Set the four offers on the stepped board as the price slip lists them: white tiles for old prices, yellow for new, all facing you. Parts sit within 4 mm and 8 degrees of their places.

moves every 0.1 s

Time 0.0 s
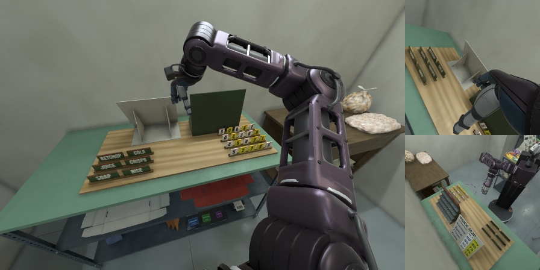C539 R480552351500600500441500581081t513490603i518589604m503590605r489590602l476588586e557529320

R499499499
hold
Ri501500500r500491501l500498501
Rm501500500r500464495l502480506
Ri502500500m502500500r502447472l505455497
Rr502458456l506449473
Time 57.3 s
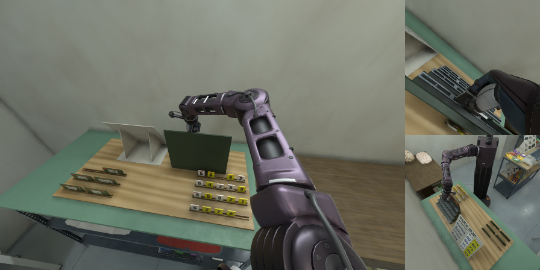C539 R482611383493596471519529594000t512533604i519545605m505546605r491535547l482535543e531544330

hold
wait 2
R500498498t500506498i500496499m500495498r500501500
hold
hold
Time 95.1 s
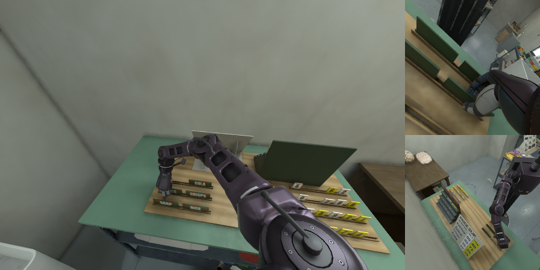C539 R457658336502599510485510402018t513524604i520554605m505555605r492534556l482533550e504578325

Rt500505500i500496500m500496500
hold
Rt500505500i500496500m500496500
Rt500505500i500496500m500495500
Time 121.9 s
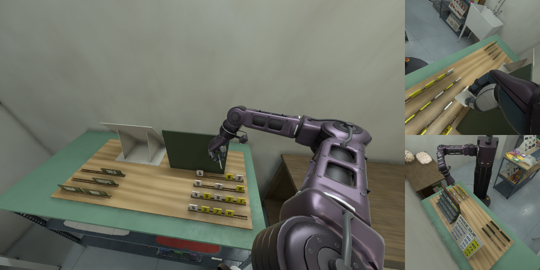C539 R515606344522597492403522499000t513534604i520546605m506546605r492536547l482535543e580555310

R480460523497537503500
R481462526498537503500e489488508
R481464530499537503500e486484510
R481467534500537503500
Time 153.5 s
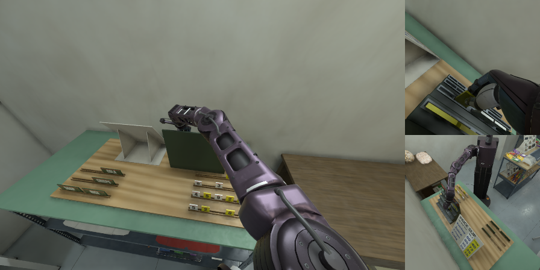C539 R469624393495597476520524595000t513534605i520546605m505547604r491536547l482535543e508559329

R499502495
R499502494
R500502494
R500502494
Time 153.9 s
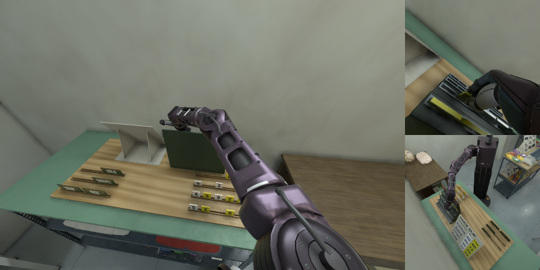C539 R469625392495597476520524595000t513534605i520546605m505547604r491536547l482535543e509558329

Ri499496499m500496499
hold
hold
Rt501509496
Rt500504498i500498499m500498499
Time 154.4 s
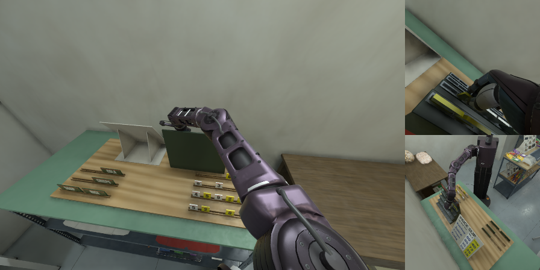C539 R469626391495597476520524595000t513534605i520546606m505547605r491536547l482535543e510558329

Rt500499500i500501500m500501500
Rt500498500i500503500m500503500
Rt500496500i500505500m500505500
Rt500492500i500507500m500508500r500500501l500500501
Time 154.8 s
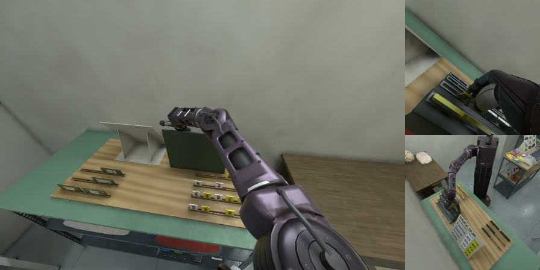C539 R469626391495597476520524595004t512531605i521548606m505549605r491536547l482535543e510558329

Rt500494500m500504501r500498505l500498504
Rr500499504l500499503
Ri499501500r501497504l501498504
R499492498i499500500r500499504l500500502
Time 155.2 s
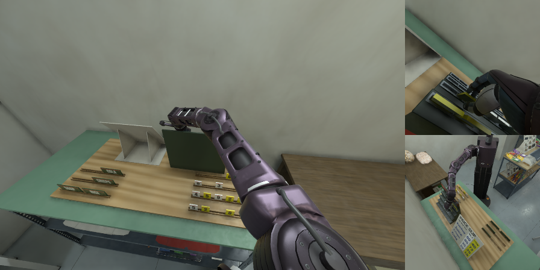C539 R469626391495597476520524595016t512525605i521554606m505554606r491535551l481534546e510558329

R500483499r500500504
R502470500500497501500l500500501
R504458501499494501500
R508447500499486502500l501500501e521469502
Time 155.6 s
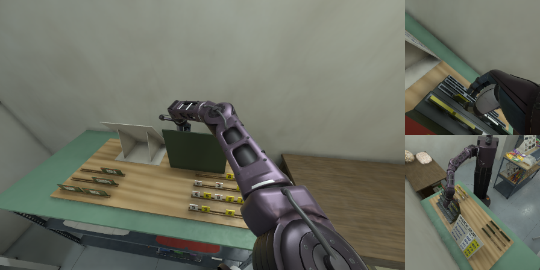C539 R470616392495597476516525596016t512525605i520554606m505554606r491534555l481533548e513552330

R512440498498477503500l501500501
R515442490497470505500
R516451481497466505500
R516463470498464504500l500500501
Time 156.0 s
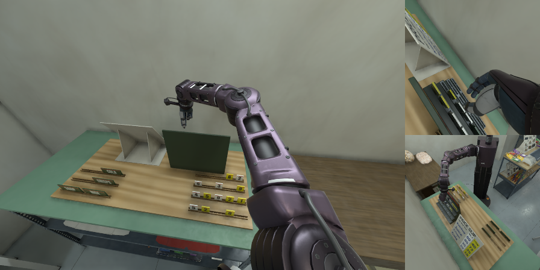C539 R475595389500596472480527594016t512525605i520554606m505554606r491534555l482533549e527542330

R515474462499464503500
R514486455499464503500
R513495452498463503500e542502492
R514505450498463503500e540508491
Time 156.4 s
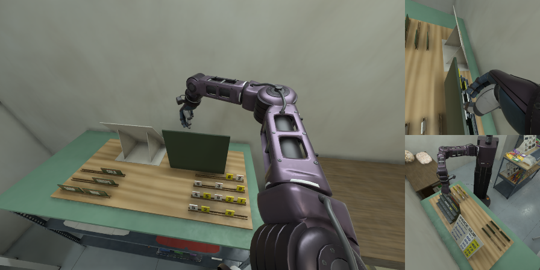C539 R480588376508596474442526577016t512525605i520554606m505554606r491534555l482533550e545540328

R514511450498464503500t500498500i500501500m500502500e536511491
R515519451498464503500t500495500i500505500m500505500e532514491
R516526453498464503500
R517533454498463502500
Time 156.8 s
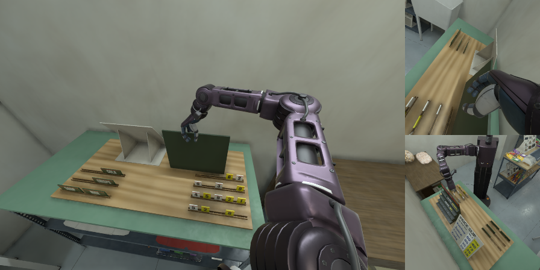C539 R486593358516596479411524540022t512522605i520557606m505557606r491534555l482533550e558545324

R518537456498463502500
R519541459498463502500
R519543462498464502500
R519545464499464503500
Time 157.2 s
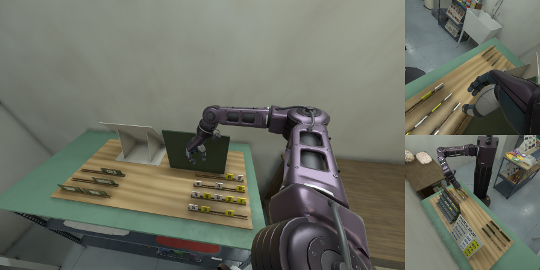C539 R494608342522597487403521492026t512520605i520559606m505559606r491534555l482533550e565552321

R519545466500464504500
R520545467500464505500
R519543469500464505500e502511499
R519541471499465506500
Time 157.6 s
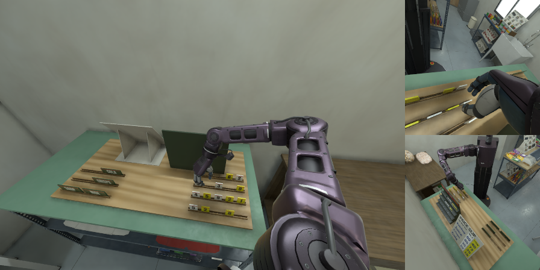C539 R501626329520598498417516447026t512520605i520559606m505559606r491534555l482533550e567558320

R518540473499465507500
R518541474498465508500
R518540476497465508500
R517539478496467508500
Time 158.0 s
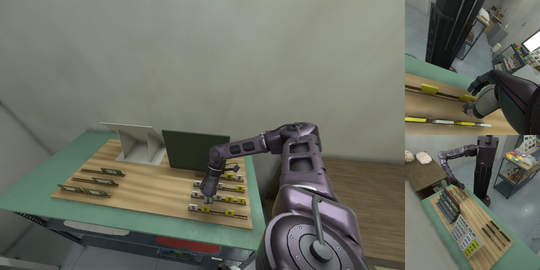C539 R509644318509600503454507411026t512520605i520559606m505559606r491534555l482533550e566564321

R515537481496471507500
R510532485497478505500
R506525491498486503500e489510504
R503515495499493502500
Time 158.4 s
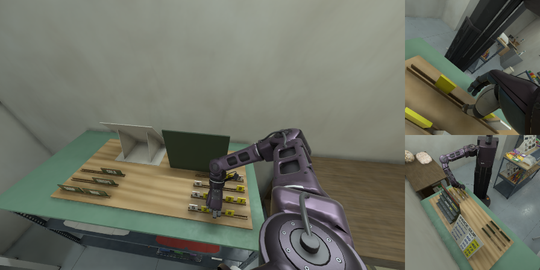C539 R514657312501600500483500401026t512520605i520559606m505559606r491534555l482533550e562570322

R501506498
hold
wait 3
R499500500
hold
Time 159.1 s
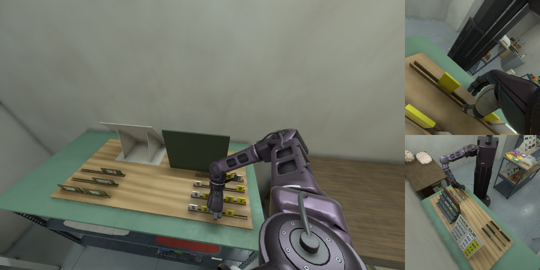C539 R514658312500600500485499401026t512520605i520559606m505559606r491534555l482533550e561570322

R499500500
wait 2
R499506499
R500512500
R500515500
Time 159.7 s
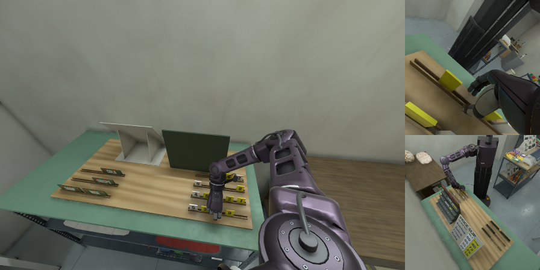C539 R514661312500600499485499401026t512520605i520559606m505559606r491534555l482533550e560572323

R499513499
R498509494
R498503489
R496500483
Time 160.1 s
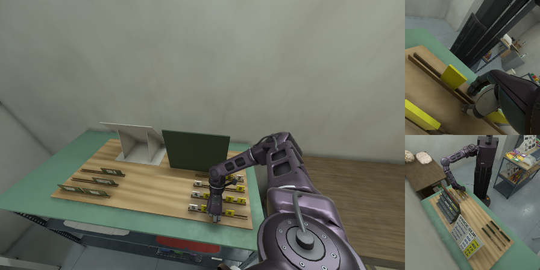C539 R514664311500600500485499401027t512519605i520559606m505559606r491534555l482533550e559574323

R494500479501501499500
R492500475500502499500
R492499474500503500500t500513499
R492499476t499517499i500498499m500499499
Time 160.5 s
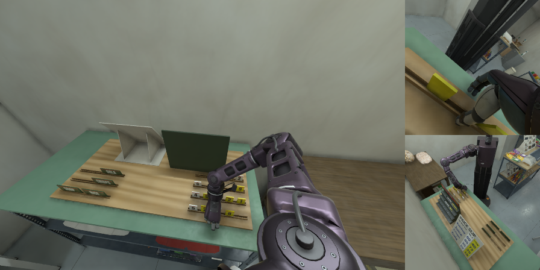C539 R512665304501600501483501401047t514499605i520559606m505558606r491534555l482533550e558574322

R493499479499501500500t499527499i500496499m500496499r500500498l500500498e498500501
R496499487t499531499i500495499m500496499e496499502
R499498496m500497499r500500498l501500498
R500496501r500500498l501500498
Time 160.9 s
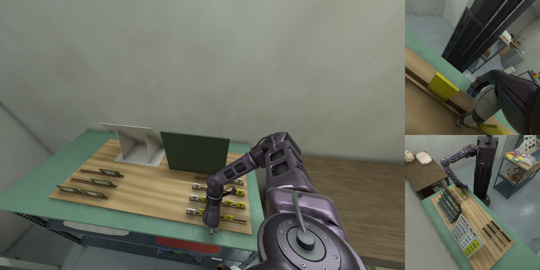C539 R510665301500600501482501402042t513500604i520554604m505555604r492534553l482533548e558574322

R500492502499500500500r500500498
R500485500t500523498r500500498l500500498
R500477498r500500498l500500498
R500474497t501515498i500501500r500500498
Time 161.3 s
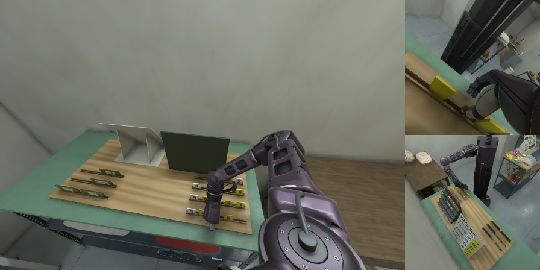C539 R510660303500600500482500402020t513521604i520553604m505554604r492534551l482534546e560572322

R499476500t500499501i500505501m500505501r500500502l500500502
R500485500
hold
Rr500500502l500500501
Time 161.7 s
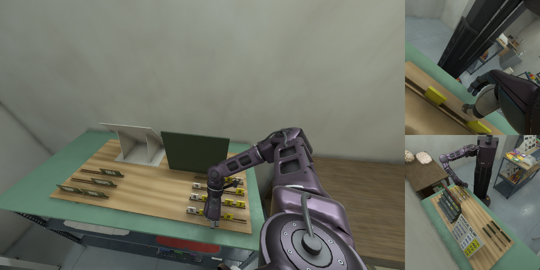C539 R511653303500600500482500402025t513521605i520558605m505558605r492534553l482533547e563569322

Rl500500501
Rr500500502l500500501
R500499500t500504500i500496500m500496501l500499502
R502495503503499498500t500506499i500498500m500499500
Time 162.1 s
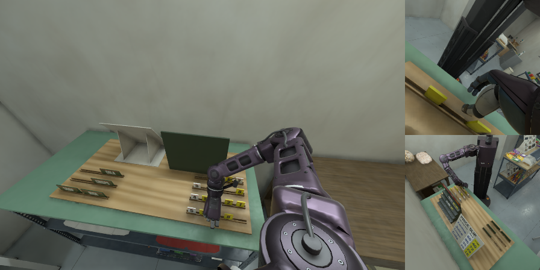C539 R511653303500600500482500402024t513521605i520557605m505558605r492534555l482533549e563569322

R506490507506499496500t500503500i500497500m500497500
R516485512509498495500t500504499m500498499
R526483516511497496500t500499500i500499500m501500500
R533486520507499500500t500499500m500499500
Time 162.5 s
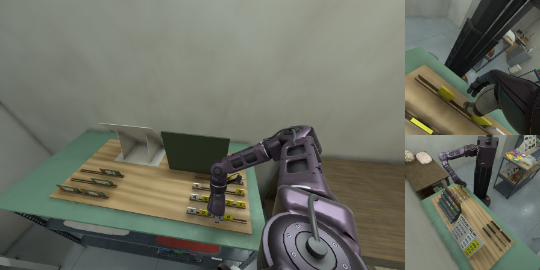C539 R515649307505600508484509402017t513525604i520555605m505555605r492534555l482532550e568565319

R534492522501502503500
R524503518498503503500
R512511510
R502511504499500500500
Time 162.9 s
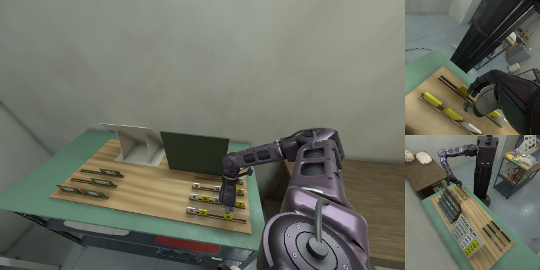C539 R526648315502599511482511402018t513524604i520555605m505555605r492534555l482532550e575563314

hold
hold
hold
R502497506
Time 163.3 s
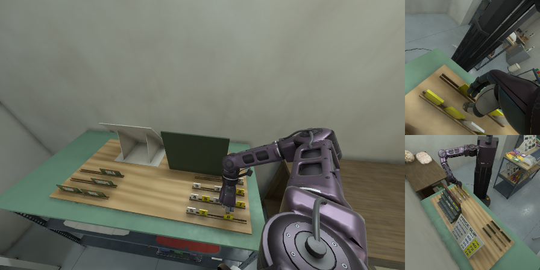C539 R526650315502599510482510402018t513524604i520555605m505555605r492534555l482532550e575564315

R503497514500499500500
R503506517
R502518515500498500500e486504510
R501522509
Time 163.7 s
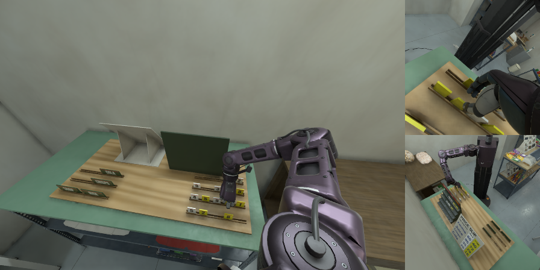C539 R528652321502600510483510402018t513524604i520555605m505555605r492534555l482532550e572565316

R500518504
R500510500
R500504499
hold
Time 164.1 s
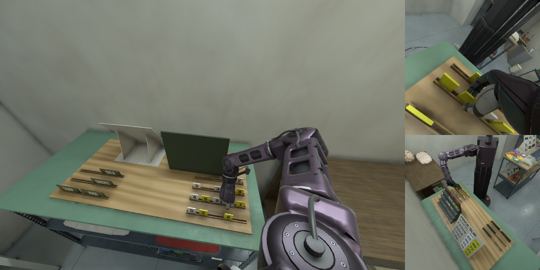C539 R528657322502599510484510402018t513524604i520555605m505555605r492534555l482532550e569566318

Rt500504500i500495500m500496500
hold
Rt500504500i500494500m500495500
Rt500504500i500494500m500495500
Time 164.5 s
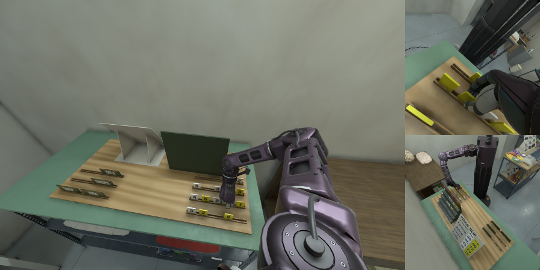C539 R528657322502599510484510402010t513528604i520550606m505551605r492534555l482532550e569566318

Rt500504500i500494500m500495500
Rt500504500i500494500m500495500
Rt500504500m500495500
Rt500501500m500499500
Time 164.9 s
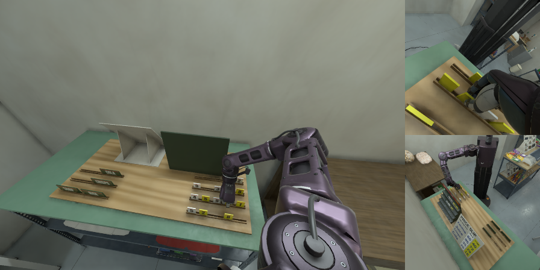C539 R528657322502599510484510402002t513530605i520545606m505545606r492534555l482532550e569566318

Rt500506498i499496498m500499499r500500499l501501499
Rt501511496i499495498m500497498r500500497l501500498
R499499499l501500498
R499492499t501511497i498493498m499495498l501500498
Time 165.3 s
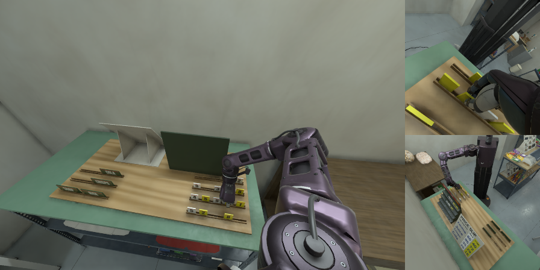C539 R528657322502599510484510402000t513532604i521544606m506545605r492534553l482533548e570566318

R499484499t501510497r500500498l501500498
R500475499i498492497r500500498l500500498
R500469499m500496498r500500498l500500498
R499471499
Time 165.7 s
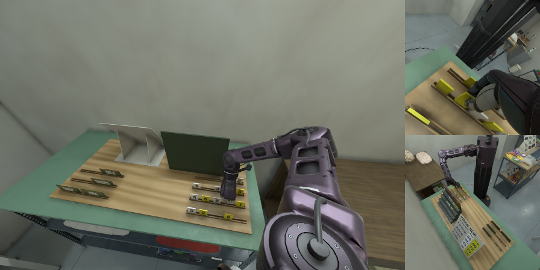C539 R528649322502599510484511402000t513532605i520543606m505545605r492534551l482533546e574563315

R499478499i498494498r500500498l500501498
R499488500
R499495500
Rr500501499l500501499
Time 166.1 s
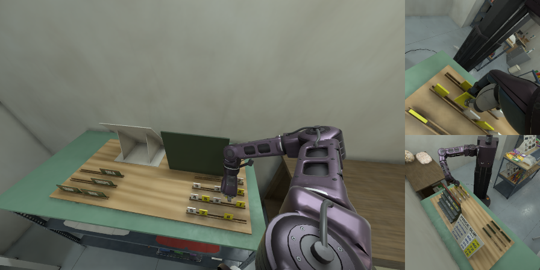C539 R528643322502599510484510402000t513532605i520543606m505545605r492534549l482534544e576562314

hold
hold
R498500491
R497500484r499501499
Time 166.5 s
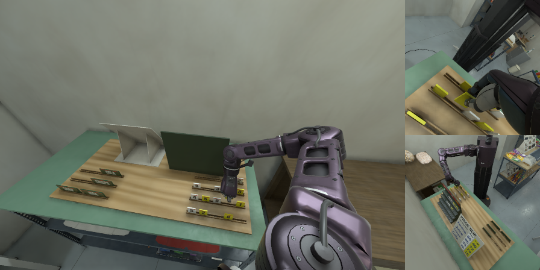C539 R528643320502599510484510402000t513532605i520543606m505545605r492535548l482535543e576562314

R497499480
R497499482
R497500488
hold
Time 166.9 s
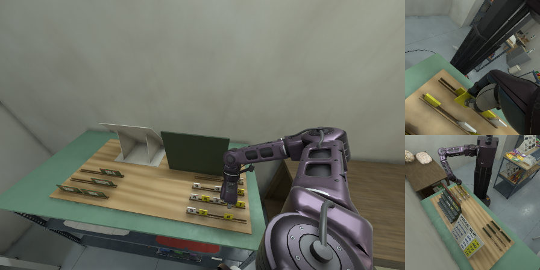C539 R527643315502599510484510402000t513532605i520543606m505545605r491535547l482535543e578562313

hold
hold
R500499499 B502502500
B510509500
B520520501
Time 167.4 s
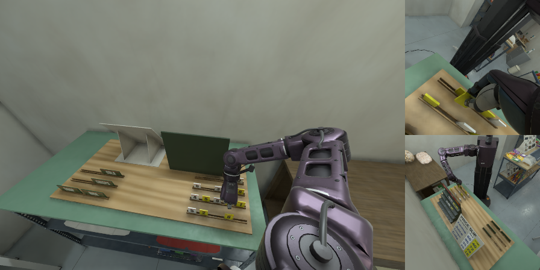C539 R526643315501599510484510402000t513532605i520543606m505545605r491535547l482535543e576562313

B529529501
B536536501
B542541501
B543543501
